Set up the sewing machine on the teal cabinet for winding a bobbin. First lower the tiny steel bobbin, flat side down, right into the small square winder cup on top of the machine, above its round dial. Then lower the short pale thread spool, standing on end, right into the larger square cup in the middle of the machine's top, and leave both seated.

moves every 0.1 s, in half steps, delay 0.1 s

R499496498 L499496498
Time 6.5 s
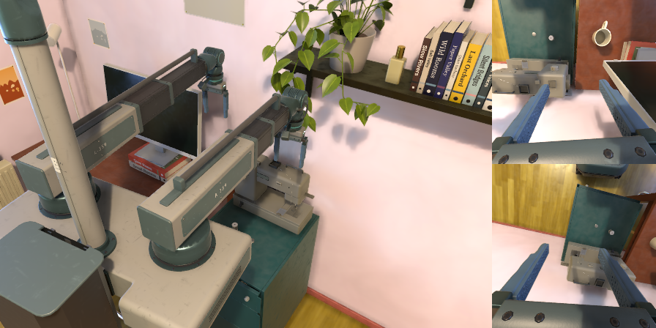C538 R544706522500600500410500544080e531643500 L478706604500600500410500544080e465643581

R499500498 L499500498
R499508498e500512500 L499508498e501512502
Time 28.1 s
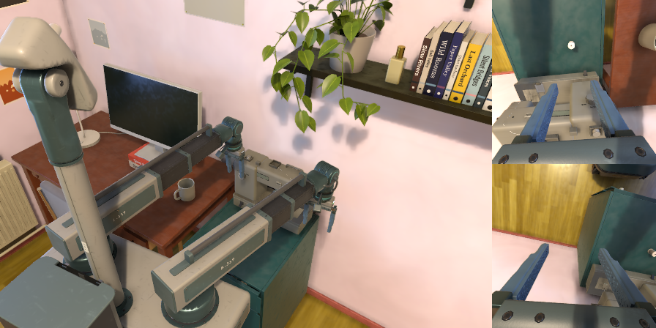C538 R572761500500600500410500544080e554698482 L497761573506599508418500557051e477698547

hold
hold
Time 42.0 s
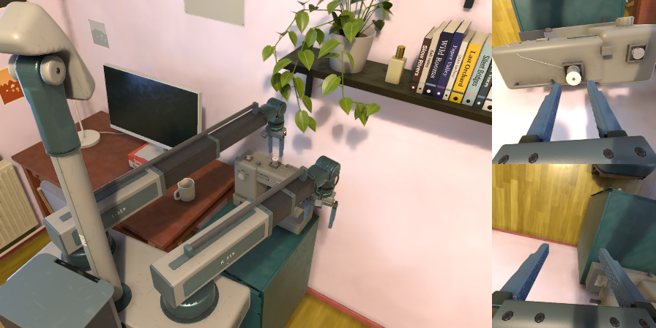C538 R572756500500600500410500544080e554693482 L542756604506599509418500557041e521693580

hold
hold
L489496486500500500538
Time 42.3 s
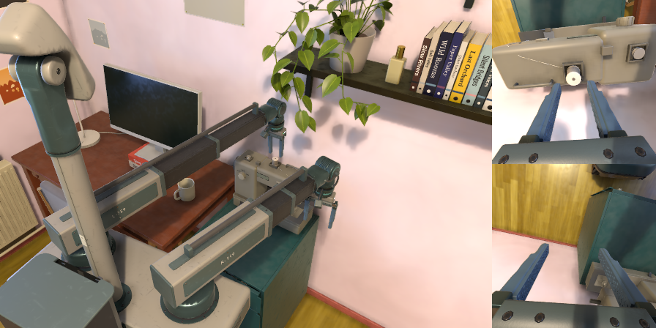C538 R572756500500600500410500544080e554693482 L542756604506599509418500557041e521693580

L479496470
L468494451
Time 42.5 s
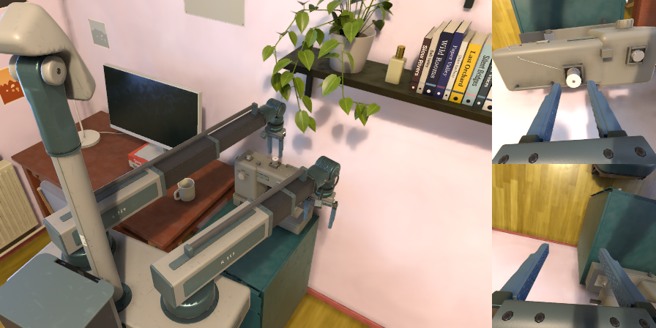C538 R572756500500600500410500544080e554693482 L540756601506599509417500557041e519693577

L460494439
L455496435
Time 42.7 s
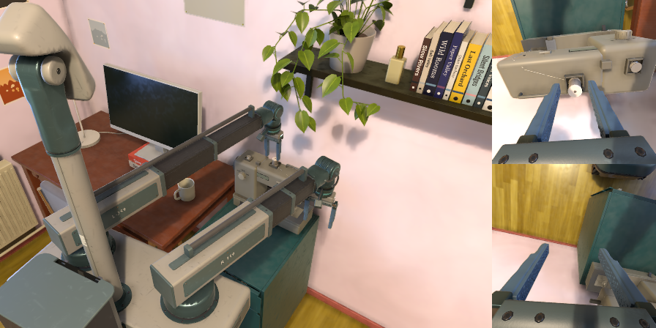C538 R572756500500600500410500544080e554693482 L536756595506599509417500556058e514693571

L457496438
L464496448
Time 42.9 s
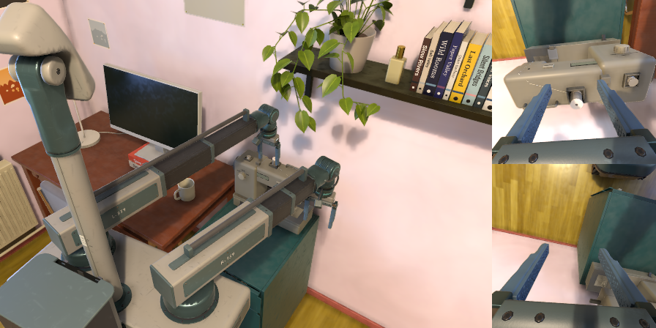C538 R572756500500600500410500544080e554693482 L532756588506599509418500557079e510693564

L474496464
L486496480
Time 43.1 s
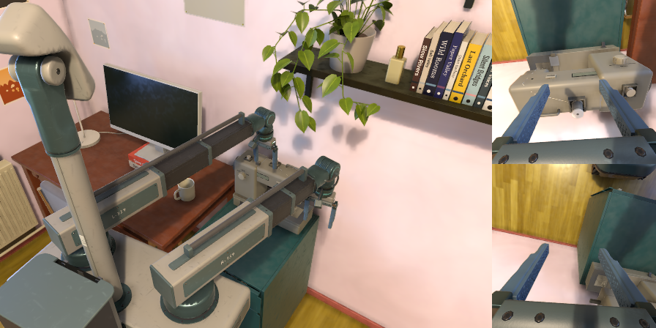C538 R572756500500600500410500544080e554693482 L529756584506599509418500557079e507693560

L495496494
hold
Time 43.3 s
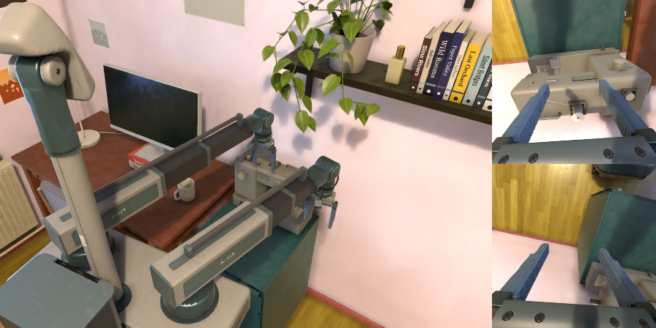C538 R572756500500600500410500544080e554693482 L528756583506599509418500557079e507693559

hold
hold
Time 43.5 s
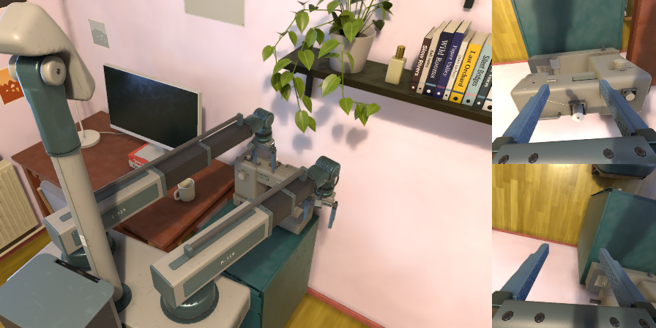C538 R572756500500600500410500544080e554693482 L528756583506599509418500557079e507693559

hold
hold
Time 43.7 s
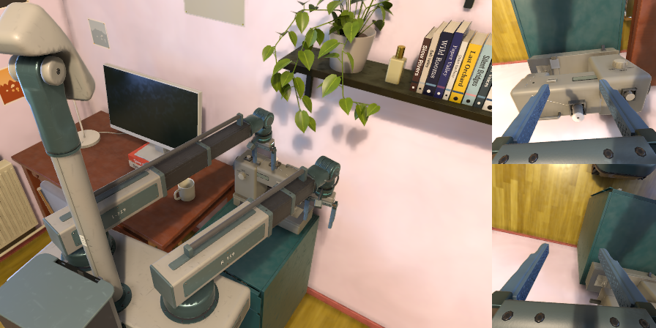C538 R572756500500600500410500544080e554693482 L528756583506599509418500557079e507693560

hold
hold
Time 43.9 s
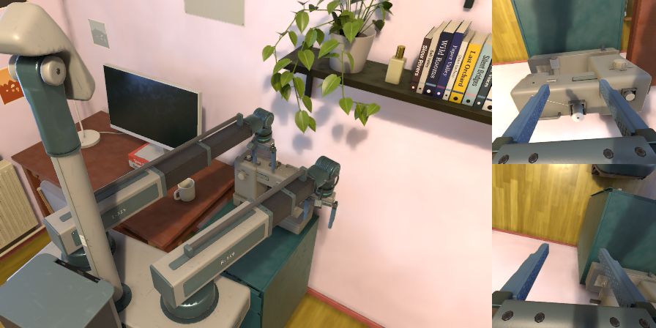C538 R572756500500600500410500544080e554693482 L528756583506599509418500557079e507693560

hold
hold
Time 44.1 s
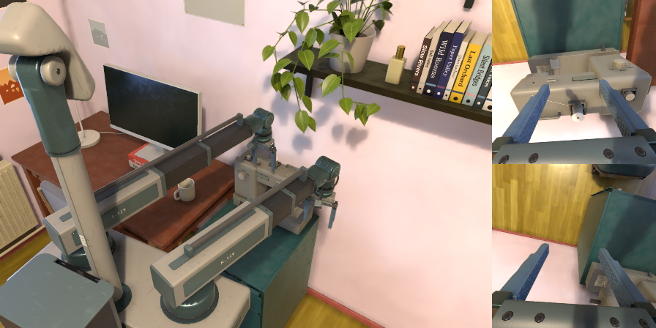C538 R572756500500600500410500544080e554693482 L528756583506599509418500557079e507693560

done
